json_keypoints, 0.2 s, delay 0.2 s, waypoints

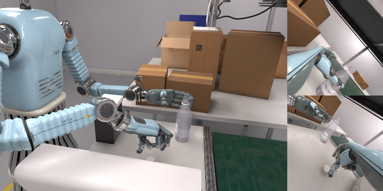R 550 -121 77, 0 0 -100, 85 53 0, 63, tips 16 49 128, 26 129 127, 6 129 127, -9 63 72, -20 60 63. L 621 129 149, 48 -88 0, -88 -48 0, 104, tips 16 -29 126, 25 -149 127, 6 -150 127, -11 -150 122, -27 -151 107. Camera 658 -730 542, -20 90 -40, 97 23 2
{"right": {"points": [550.1, -121.4, 197.1, 514.2, -143.4, 77.2, 584.9, -99.1, 76.9], "thumb": [16.2, 49.1, 127.8], "index": [25.7, 128.7, 127.3], "middle": [6.4, 129.3, 127.2], "ring": [-9.1, 62.6, 72.3], "little": [-20.3, 60.3, 62.7]}, "left": {"points": [563.7, 234.4, 148.2, 566.2, 99.3, 148.3, 675.6, 158.6, 148.8], "thumb": [16.3, -28.5, 126.4], "index": [24.8, -149.2, 127.4], "middle": [6.4, -149.6, 127.2], "ring": [-11.3, -150.1, 122.4], "little": [-27.5, -151.5, 106.7]}}

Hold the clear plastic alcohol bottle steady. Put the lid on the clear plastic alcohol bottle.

{"right": {"points": [550.2, -121.0, 188.4, 518.5, -140.4, 68.5, 581.2, -101.6, 68.2], "thumb": [16.2, 54.1, 127.8], "index": [25.7, 123.8, 127.3], "middle": [6.4, 124.3, 127.2], "ring": [-9.2, 62.7, 72.2], "little": [-20.0, 60.3, 62.1]}, "left": {"points": [568.2, 228.3, 145.4, 573.8, 95.1, 144.0, 676.1, 150.0, 144.6], "thumb": [16.3, -32.5, 128.4], "index": [24.8, -144.3, 127.4], "middle": [6.4, -144.6, 127.2], "ring": [-11.3, -145.1, 122.4], "little": [-27.3, -147.9, 106.1]}}
